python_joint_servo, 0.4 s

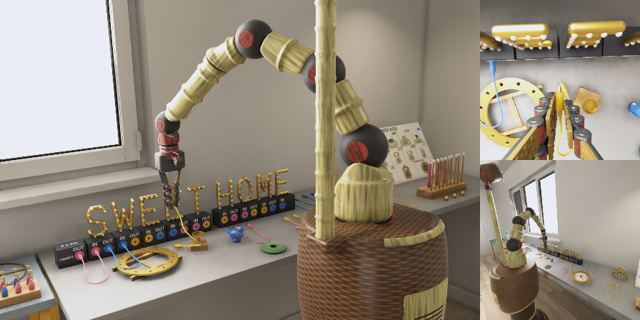R joints -29 29 25 79 -3 44 31, 616 309 175, 5 -1 -100, 0 -100 1, 10. Torso joints 244. Base. Camera -821 927 671, 83 -52 -22, -54 -84 -3
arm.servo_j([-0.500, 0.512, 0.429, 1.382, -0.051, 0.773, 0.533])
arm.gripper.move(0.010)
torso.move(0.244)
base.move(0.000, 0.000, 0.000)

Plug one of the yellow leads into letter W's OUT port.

arm.servo_j([-0.608, 0.712, 0.408, 1.211, -0.052, 0.762, 0.642])
arm.gripper.move(0.000)
